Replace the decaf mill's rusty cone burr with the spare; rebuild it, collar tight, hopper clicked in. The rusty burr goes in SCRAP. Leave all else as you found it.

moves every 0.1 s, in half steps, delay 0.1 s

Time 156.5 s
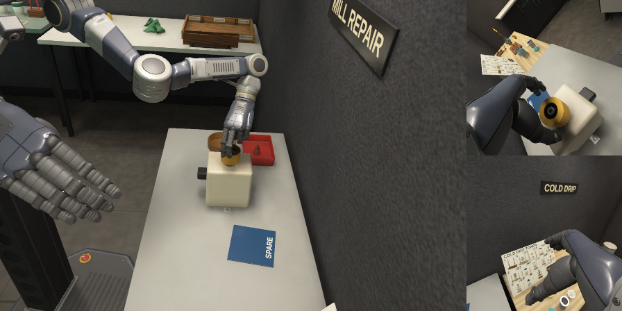C536 R465569332560578517559472424096t515488623i521606624m504606625r487607622l472604602e378599318 L511638459499600497524503597083t516502624i523404625m506405626r490460562l479461556e458586447

L492490521487468505500t499498500r500499503l500500502
L491500527487466505500r500500502
L490502529487466505500r500500502l501500502
L491502527487466505500
L489502526487466505500l500500502
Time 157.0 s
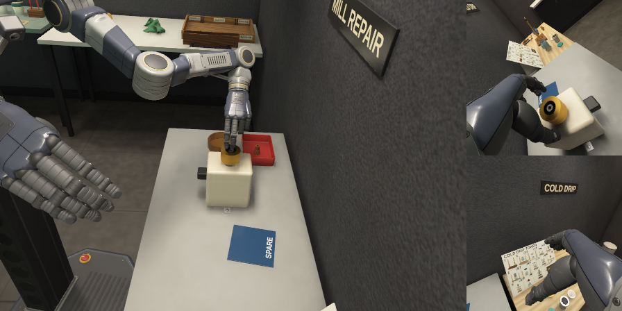C536 R465569332560578517559472424096t515488623i521606624m504606625r487607622l472604602e378599318 L509637464498599486496514599079t515500624i523406625m506406626r490460565l479461558e458584448

L489500526487466505500l500500501e506492505
L491500527487466505500e505490503
L492502525487466505500e506492505
L489504526487466505500
L489504526487466505500
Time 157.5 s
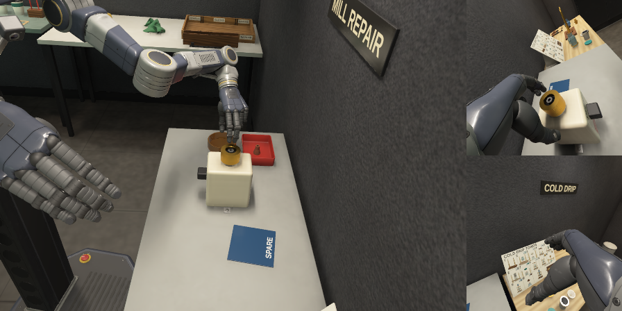C536 R465569332560578517559472424096t515488623i521606624m504606625r487607622l472604602e378599318 L507638470501596471461527588079t515500624i523406625m506406626r490460566l479461559e460583449

L489504526487466505500
L489504526487466505500
L489504526487466505500
L490506524487466505500e507488504
L490506524487466505500e509486504
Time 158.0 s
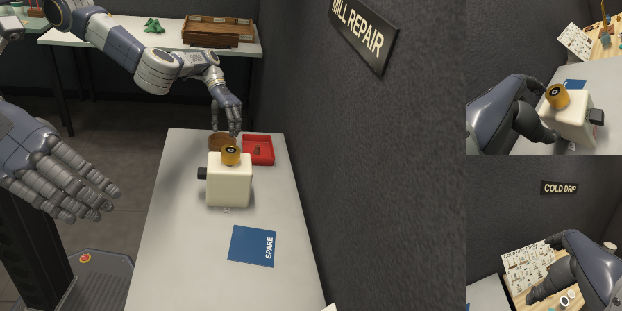C536 R465569332560578517559472424096t515488623i521606624m504606625r487607622l472604602e378599318 L505639477509591461434535566079t515500624i523406625m506406626r490460566l479461559e461581450

L490504524487466505500e508488506
L490504524487466505500e506490505
L490506524488466505500e504490504
L488508523488466505500e504490504
L488508523487466505500e506488505
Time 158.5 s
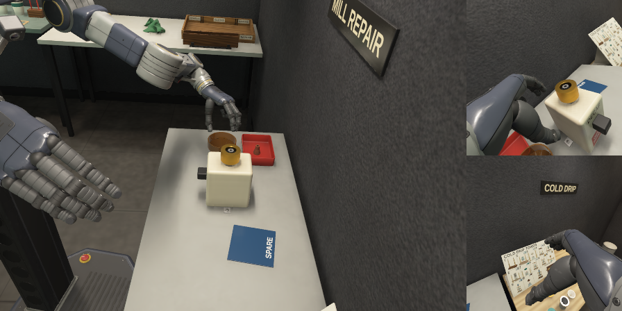C536 R465568332560578517559472424096t515488623i521606624m504606625r487607622l472604602e378599318 L503641482518587454416538540079t515500624i523406625m506406626r490460566l479461559e462579451

L488508523487466505500e508486506
L489508522487466505500
L489508522487466505500
L489508522487466505500
L488510523487466505500
